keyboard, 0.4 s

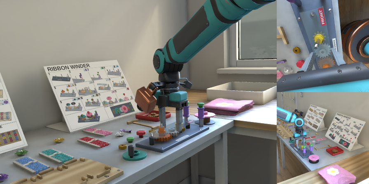R 96 265 952, 0 100 1, 75 0 -66, 55. Camera 311, -1 15 99, 100 6 0

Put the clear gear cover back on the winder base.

> f1 z15
